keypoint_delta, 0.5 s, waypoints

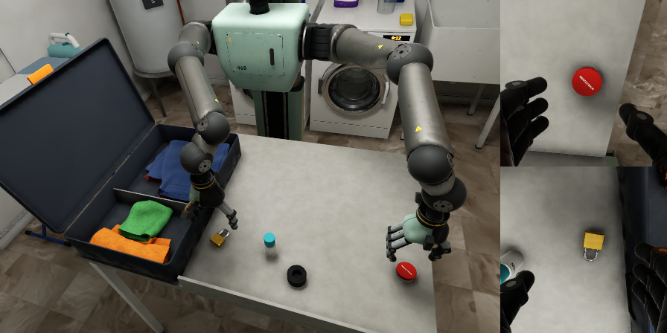R -175 708 523, -1 100 0, -90 -1 43, 103, tips 0 -61 145, 23 59 147, 0 59 147, -23 60 147. L 332 742 404, 0 100 1, 96 0 -27, 73, tips 0 46 145, 23 -45 147, 0 -45 147, -23 -45 147. Base. Camera 853, -7 70 71, 99 10 0

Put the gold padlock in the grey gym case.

R512506497504500495496500501t500500500i500500500m500500500r500500500 L506504496503500494497500506t500500500i500500500m500499500r500500500 B500501500
